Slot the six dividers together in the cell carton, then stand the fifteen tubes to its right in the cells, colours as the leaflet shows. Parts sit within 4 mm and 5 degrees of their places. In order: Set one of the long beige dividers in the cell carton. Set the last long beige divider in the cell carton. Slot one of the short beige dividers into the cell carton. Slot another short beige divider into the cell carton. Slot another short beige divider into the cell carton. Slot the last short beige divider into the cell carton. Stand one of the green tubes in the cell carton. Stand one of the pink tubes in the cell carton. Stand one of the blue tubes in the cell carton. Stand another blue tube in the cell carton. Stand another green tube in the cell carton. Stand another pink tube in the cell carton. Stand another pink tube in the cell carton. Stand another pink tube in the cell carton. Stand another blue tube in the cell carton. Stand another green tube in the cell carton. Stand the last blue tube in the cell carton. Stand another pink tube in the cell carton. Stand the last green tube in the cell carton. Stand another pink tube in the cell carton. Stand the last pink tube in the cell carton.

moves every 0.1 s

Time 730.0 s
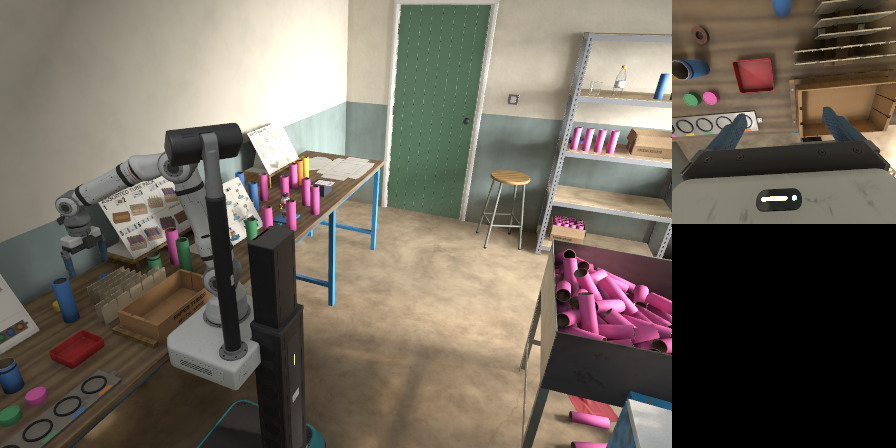C526 R298691554500600500540500592110e384600556

hold
R500497500
R500491500e500491500
R500482500e500482500
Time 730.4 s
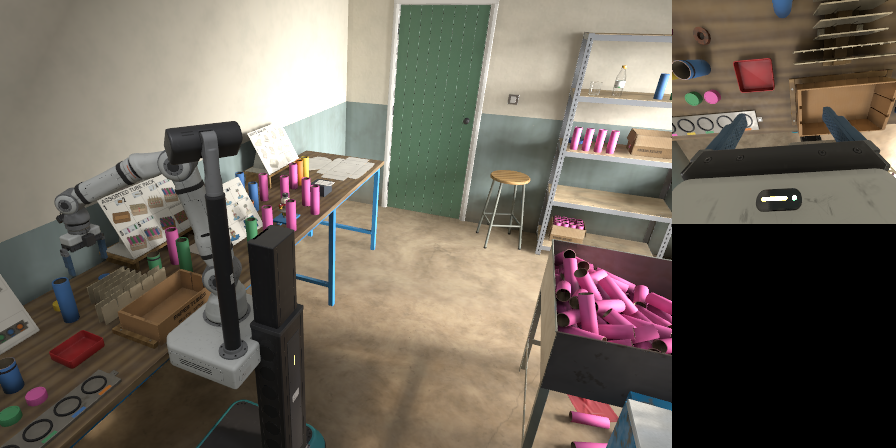C526 R298688554500600500540500592110e384599556

R500476500e501477500
R500475500e501478500
R500476500e501479500
R500479500e500479500
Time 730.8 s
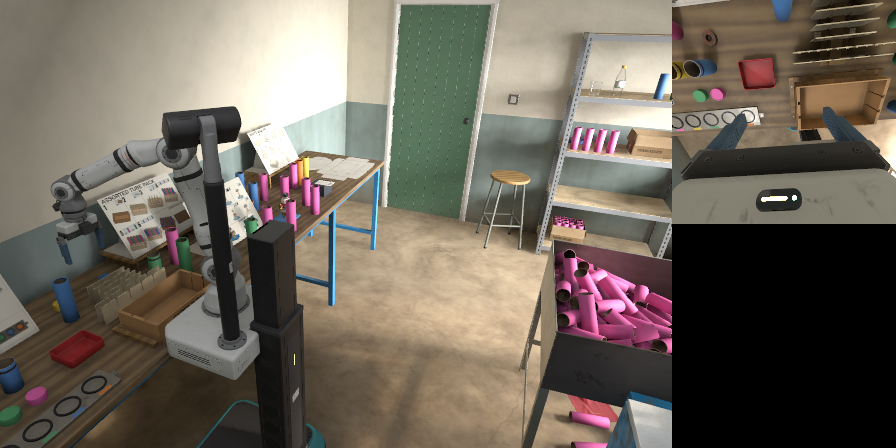C526 R297679554500600500540500592110e385589556

R501481500e499479500
R501486500e498480500
hold
hold
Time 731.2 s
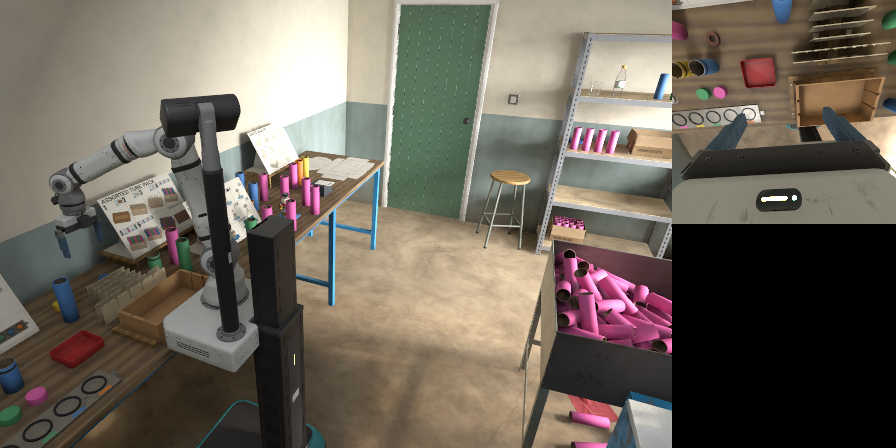C526 R298673554500600500540500592110e384582556

hold
hold
hold
B500500501
B497500510
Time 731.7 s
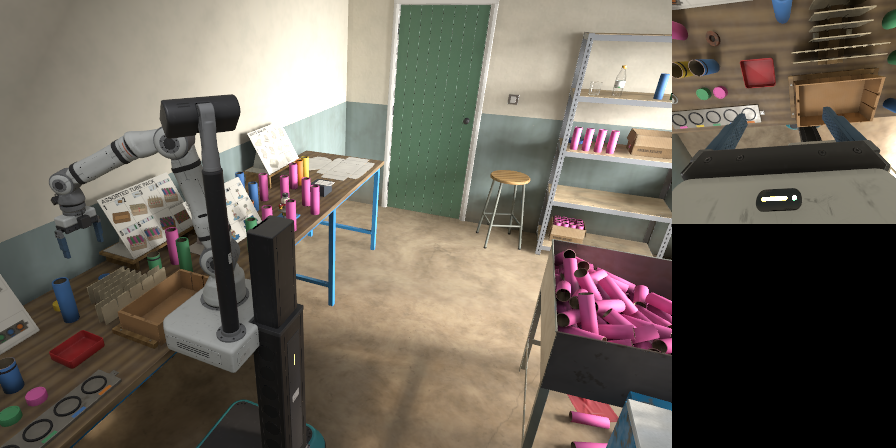C526 R298673554500600500540500592110e384582556

B493500526
R501499498 B489500546
B486500564
B484500580
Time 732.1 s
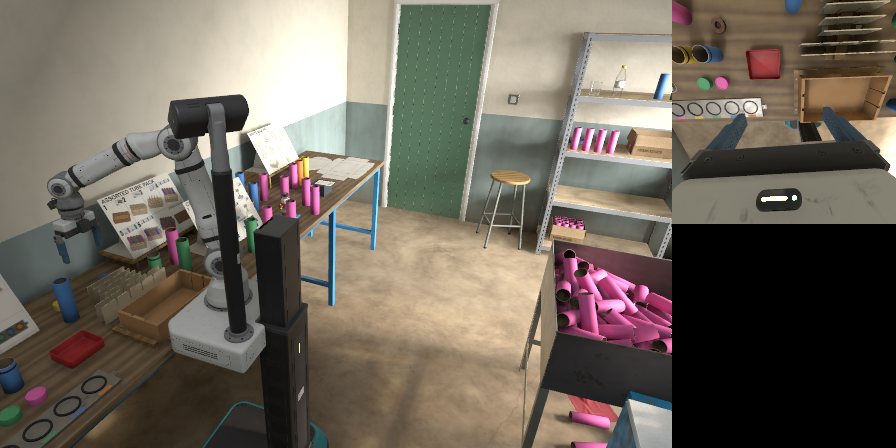C526 R302673544500600500533500594110e388582552

R501500499 B483500591
R502499499 B484501596
B486502596
B488501589
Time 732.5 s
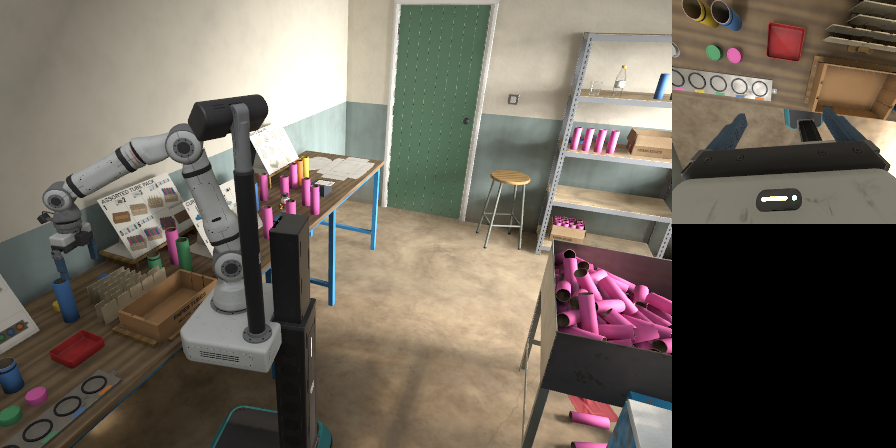C526 R311673524500600500518500598110e396582544

B491502575
B495503554
R498501500 B497502535
B498501528
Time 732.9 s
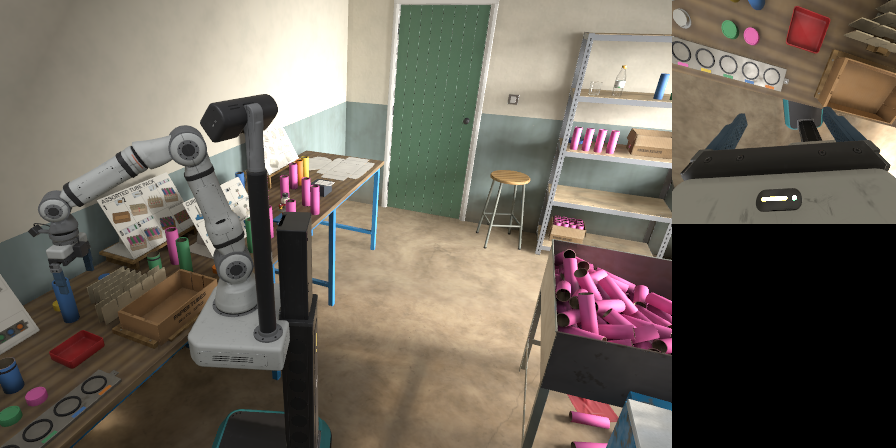C526 R318673507500600500504500600110e398582540

R500499502 B498501531
B497502539
B497502550
B497502562
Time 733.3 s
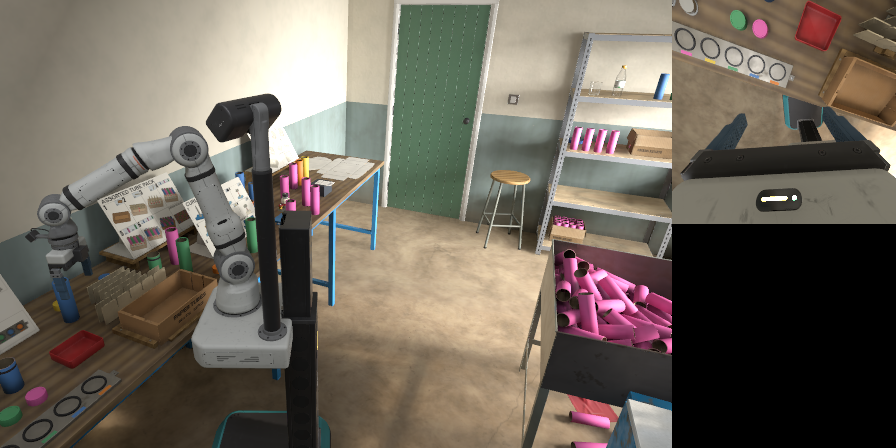C526 R321673501500600500499500600110e400582538

R501500500 B497503572
B497503582
R501500499 B498504592
B498505600
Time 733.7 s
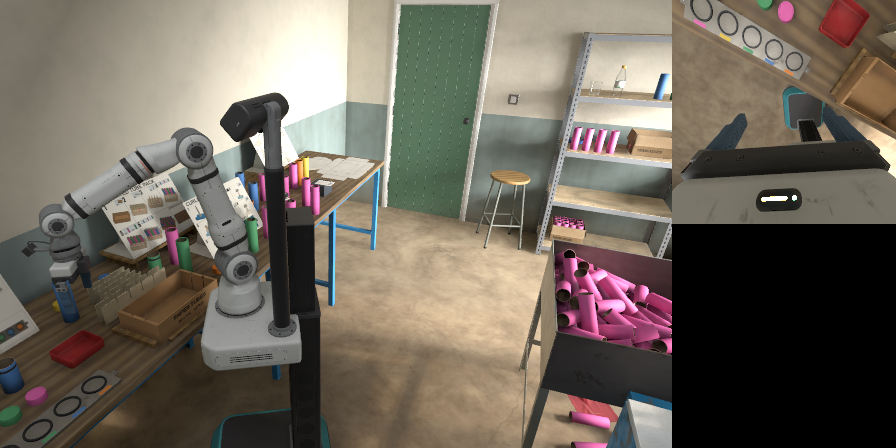C526 R333673483500600500482500598110e404582533

B497505607
R500500500500499500500 B496505613
B499508617
B501510613
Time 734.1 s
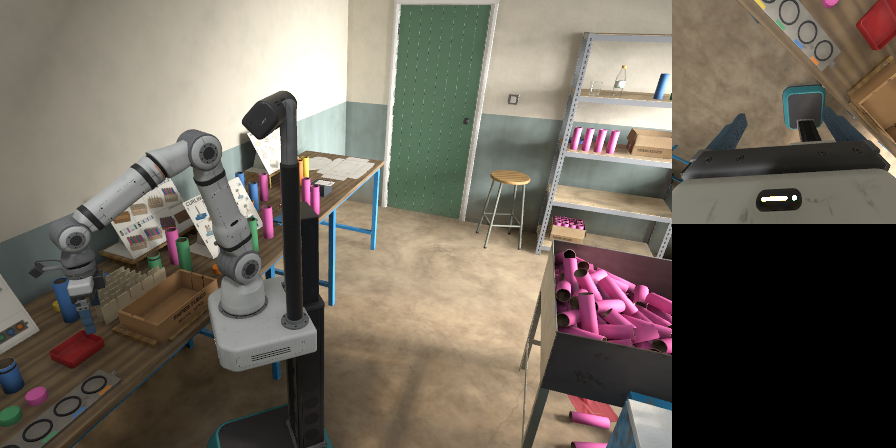C526 R351673466500600500461500592110e410582527

B499507609
B496505605
B501511596
B500512584
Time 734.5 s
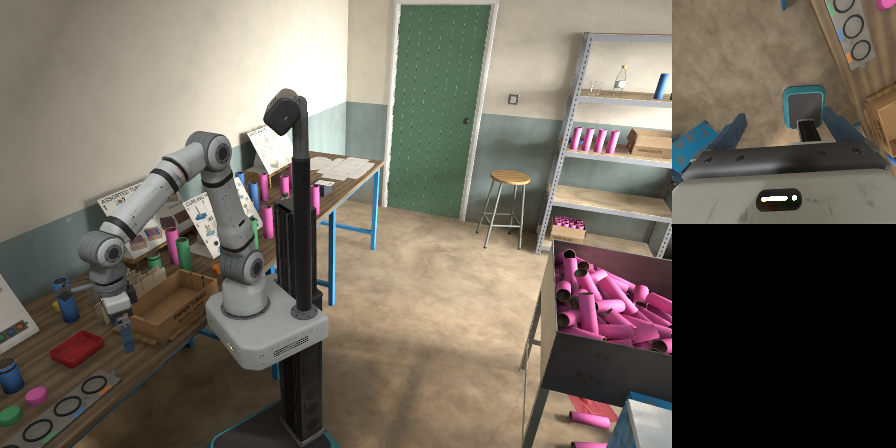C526 R381672443500600499435500576110e418582520

B497507571
B497508572
R500497504 B498512560
B496511553
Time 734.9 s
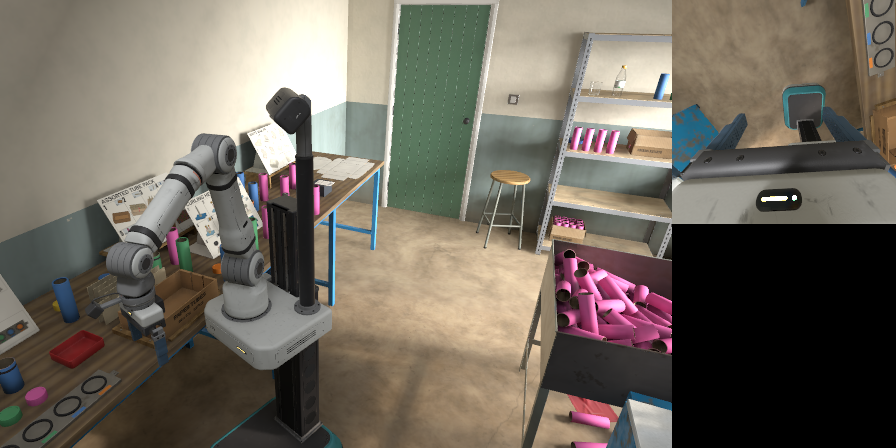C526 R399673434500600500423500564110e423582518

B496509545
R499496508499501500500 B497511536
B497513522
R500503496
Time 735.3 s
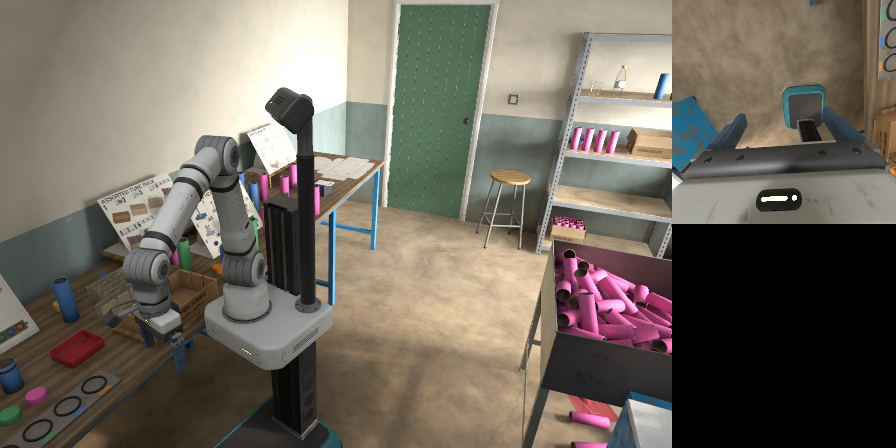C526 R408673431500600500419499559110e425582517

R498499503
hold
hold
R500500499
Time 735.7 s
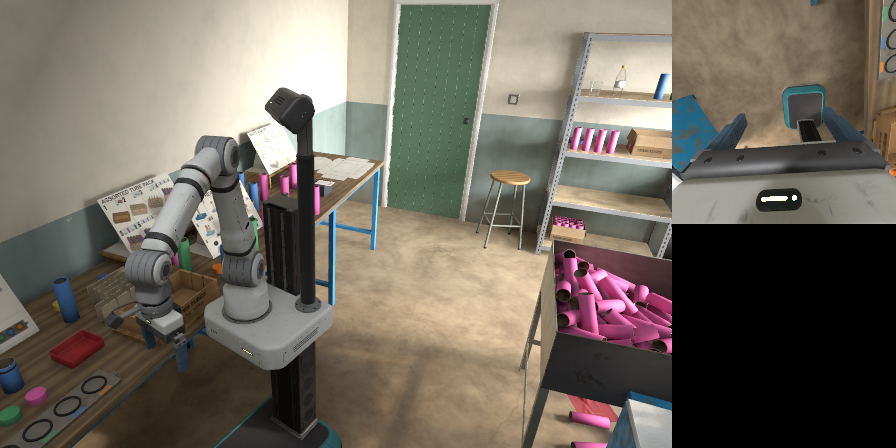C526 R409673432500600500418500558110e425582517

hold
hold
hold
hold
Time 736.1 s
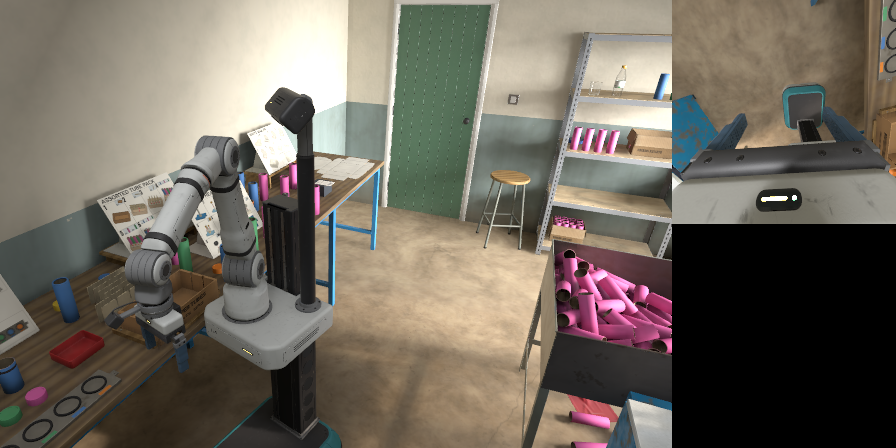C526 R409673432500600500418500558110e425582517

hold
R497501507500500500460 B500500500
R492502516500500500460
R484507529500499500460
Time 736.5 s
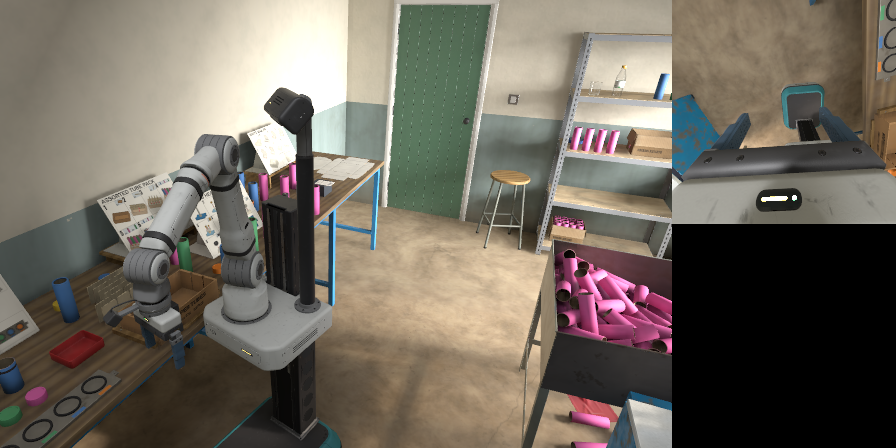C526 R406674436500600500418500558096e425581519

R479511543500499500460
R475515553500499500460
R471518557500499500460
R470519560500499500460
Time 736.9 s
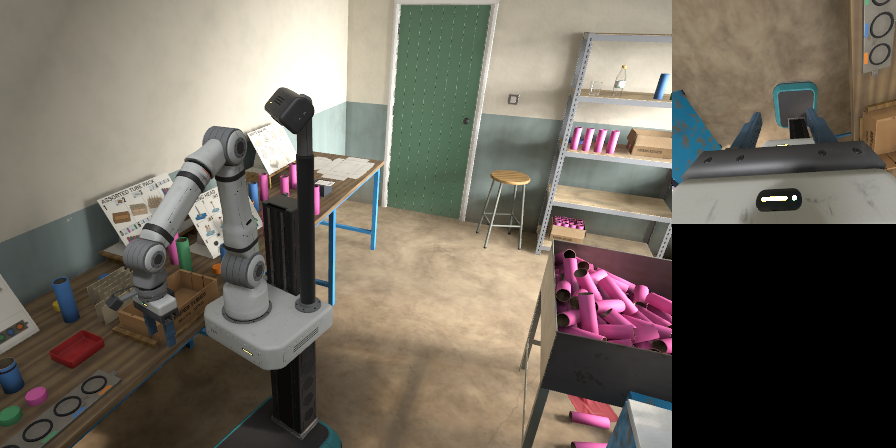C526 R395681459500600499417501556060e427580533

R471519561501498501460
R470519561501498501464
R470519560501498501500
R470519560501498501500
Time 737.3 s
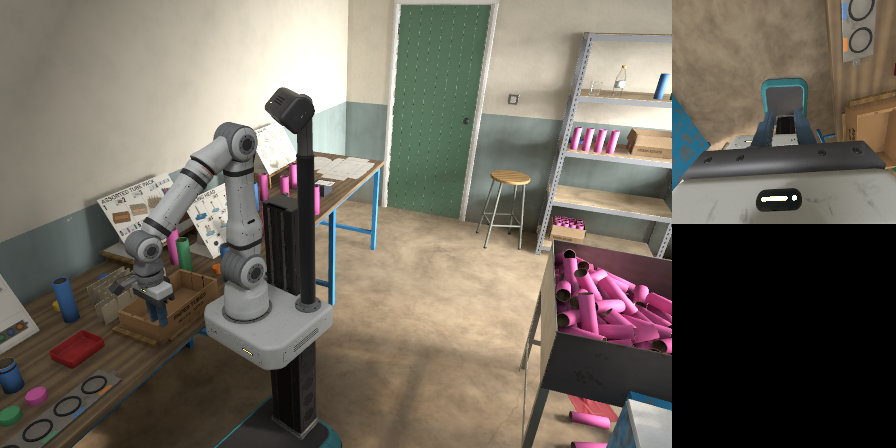C526 R384689481500600499416501554028e432579542

R470519560501498501500
R469519560501498501500
R469519560501498501500
R469520561501497500500
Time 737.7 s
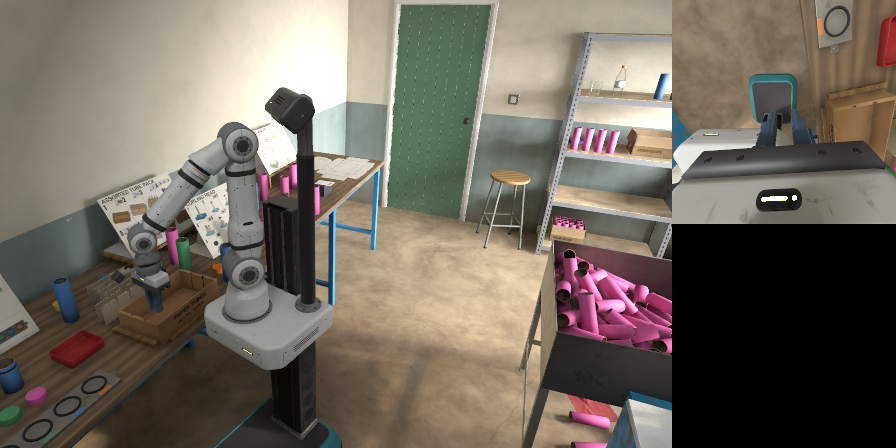C526 R369698510500600499414501551019e433579542

R470520561
R469520561502498501500
R469519561502498501500
R469519561501497501500
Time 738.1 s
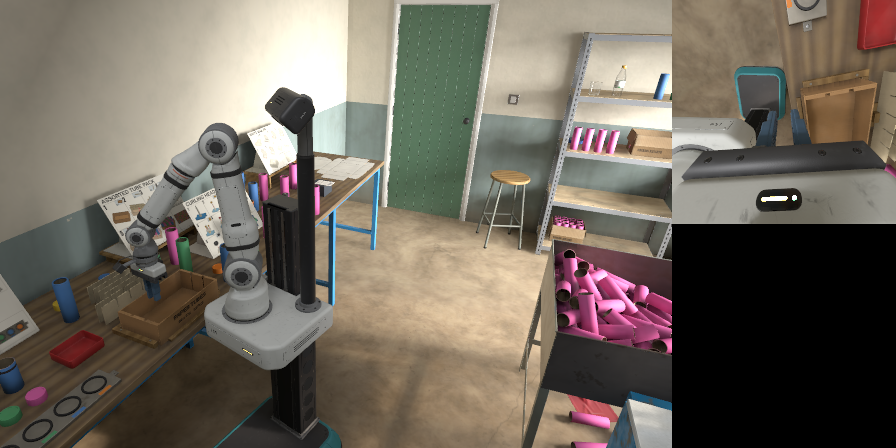C526 R358705532501600499413501549019e421580539

R469520561501497501500
R469520561502498501500
R470520561502498500500
R469520561501498500500
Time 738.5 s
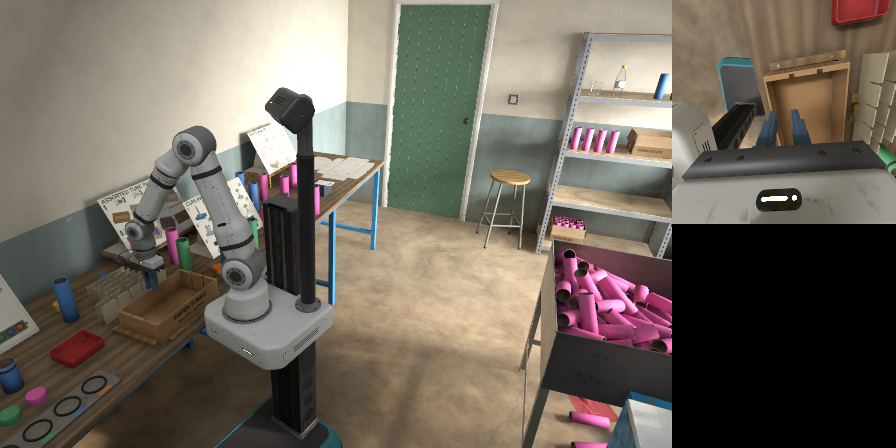C526 R345714557500600499411501546019e402583545

R469520562501498501500
R469520562501498501500
R470520561502498500500
R469520561502498500500
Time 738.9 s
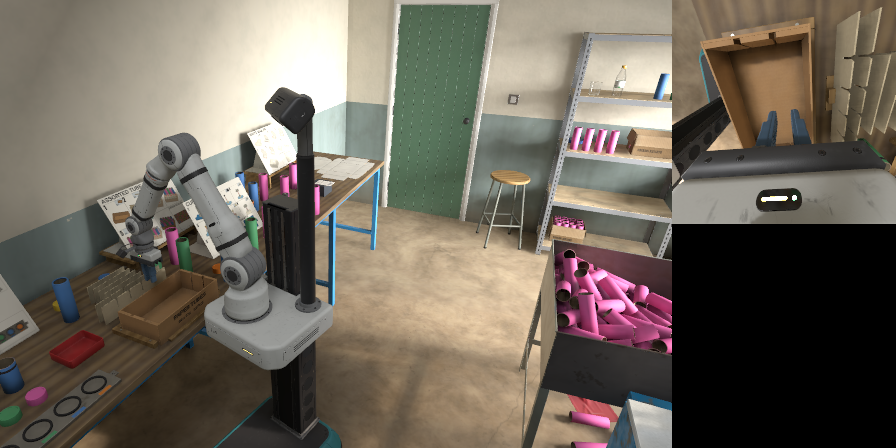C526 R330723586501600500410501543019e385592559

R469520560501498500500
R470520560501498501500
R470520559
R474518551501499500500
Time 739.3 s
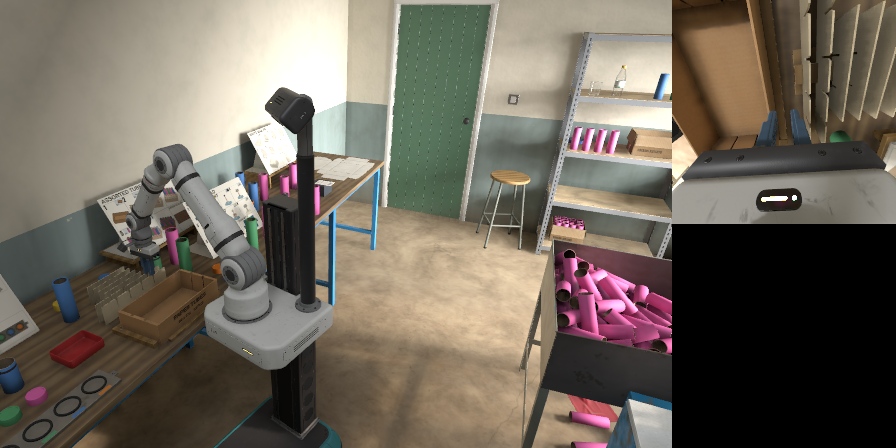C526 R317731611500600500409500541019e373605575

R479516541
R485512528
R491508517
R496504508
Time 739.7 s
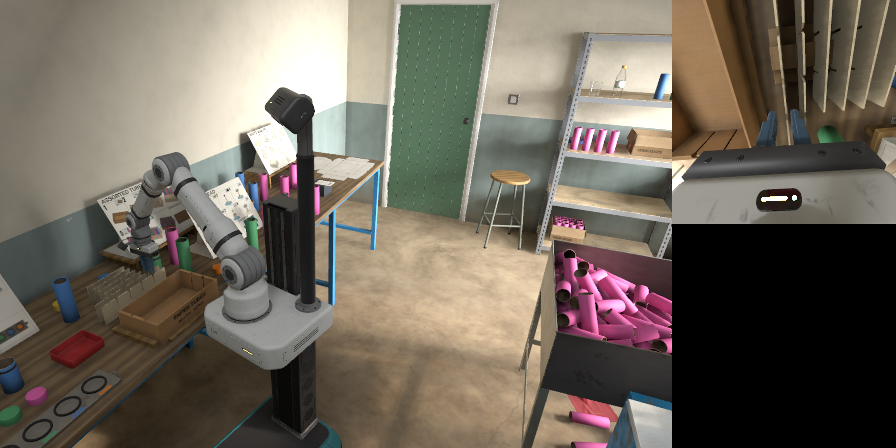C526 R312736621501600500409501540019e367614583

hold
R499500500
hold
hold
hold
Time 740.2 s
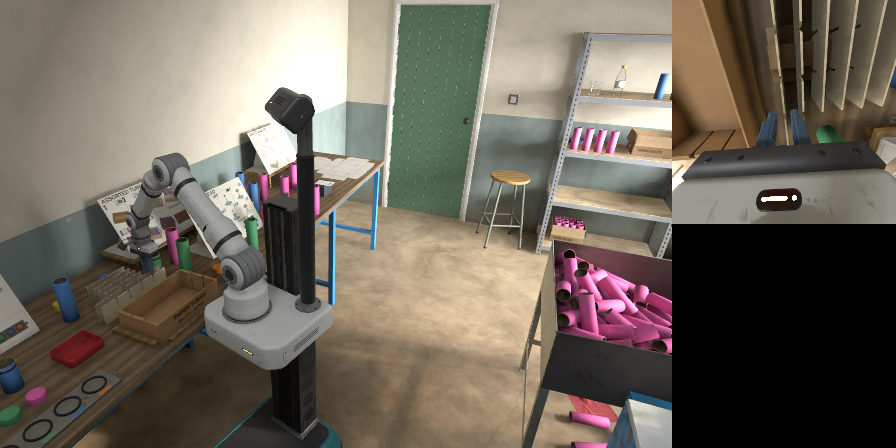C526 R312736622500600501409500540019e367614583

R500505499500499500500
R499512498
R499521498
R499527498500499501500
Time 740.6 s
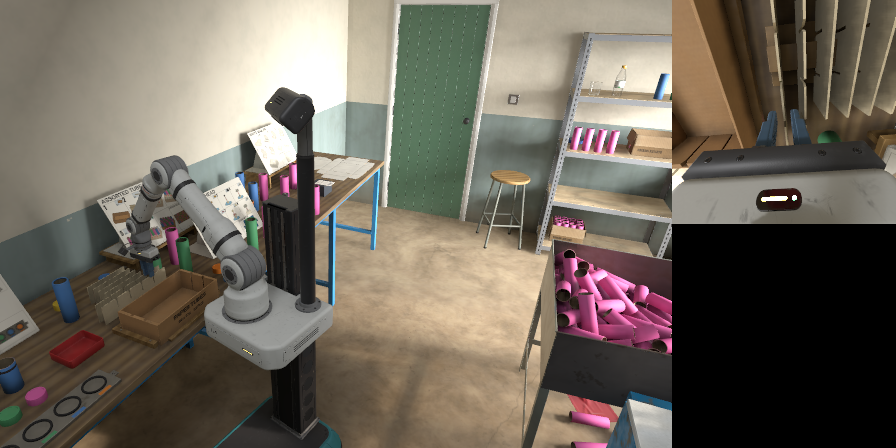C526 R311743621500600501408500540019e365617584

R499526498
R500519499500500500500
R500513500
R500508500500500500481
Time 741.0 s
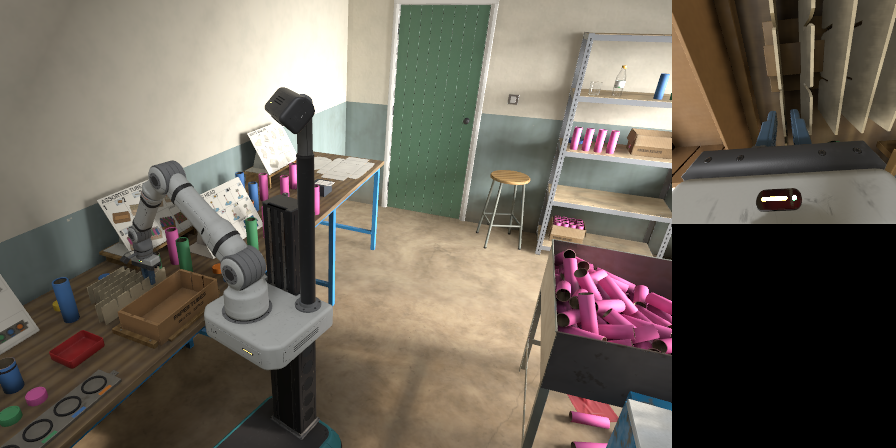C526 R311750621500600500408500539019e362622586

R500504500
hold
hold
hold
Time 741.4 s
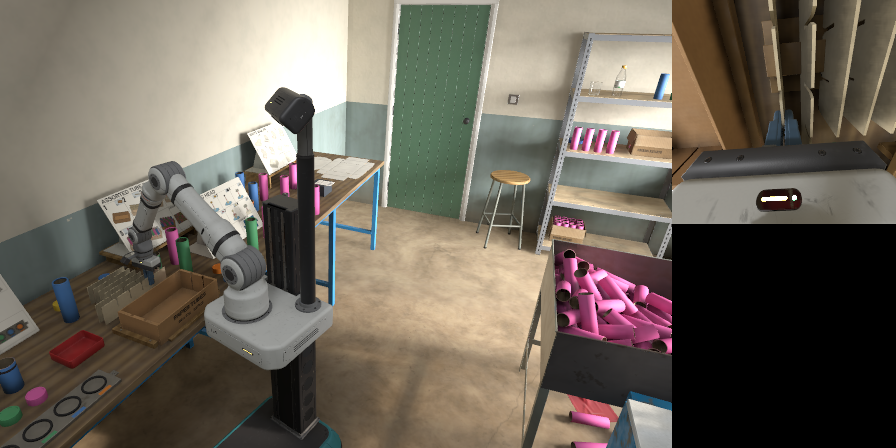C526 R311751621500600500408500539003e361623586

hold
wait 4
R500499500
R500493500
R500485500
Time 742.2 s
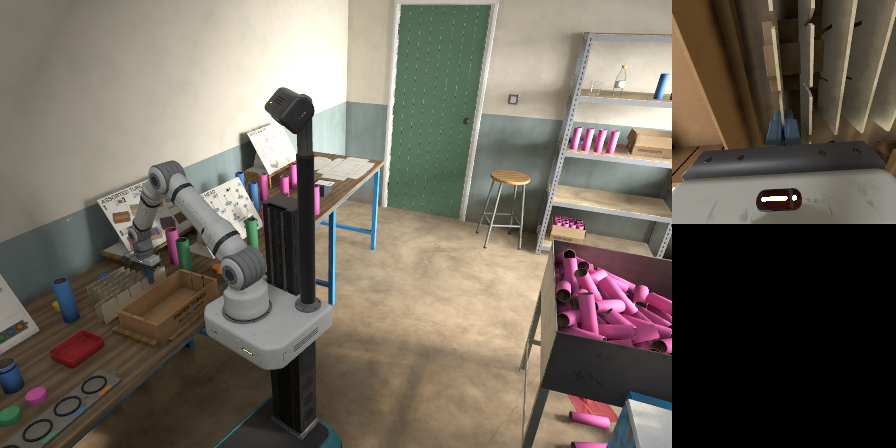C526 R311749621500600501408500539002e362622586

R500474500
R500465500
R501455499
R503451499
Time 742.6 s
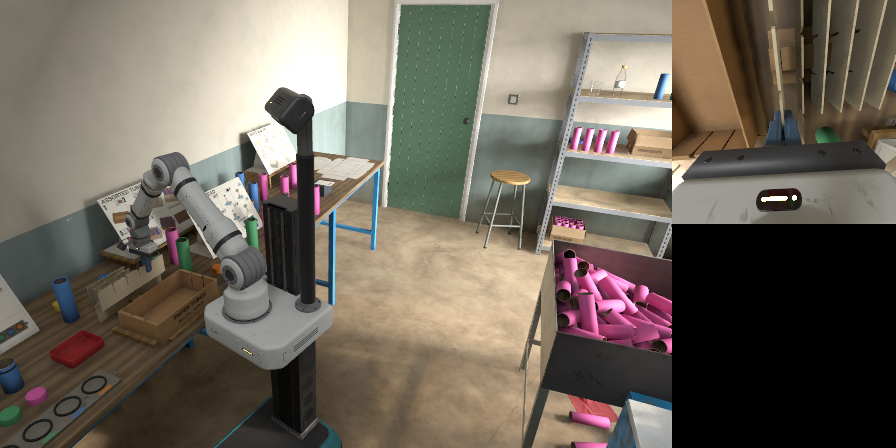C526 R311733621500600501408499539002e367614582

R510459496
R519472493499500500500
R533485488
R546492484498500500500
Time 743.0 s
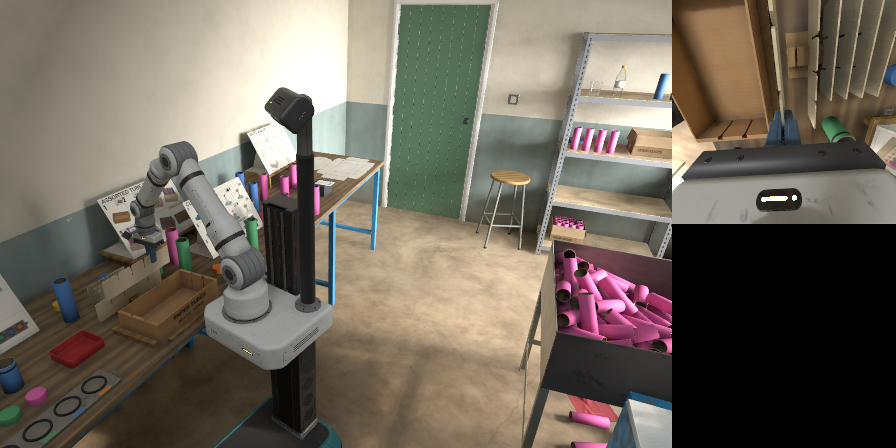C526 R322722617500600500408500539002e377603577

R555496480498500501500
R559497479498501501500
R558498479497501500500
R554500480
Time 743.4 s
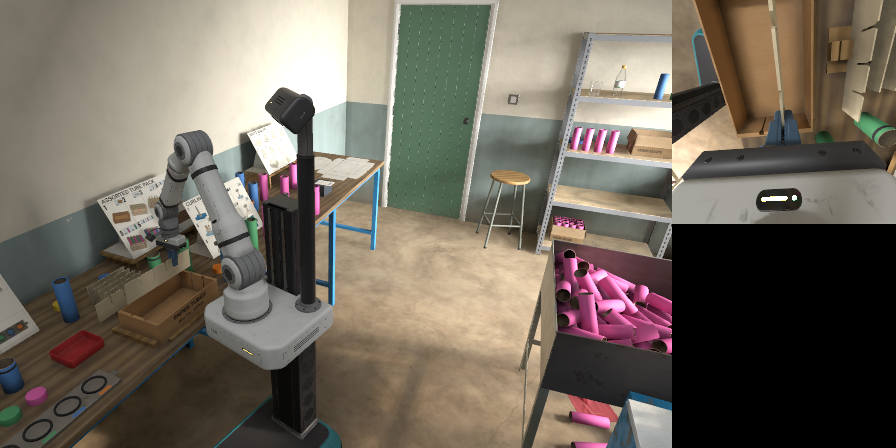C526 R344721609498600497408499540002e391593572

R543506484498500500500
R530511489
R517514494
R508513498
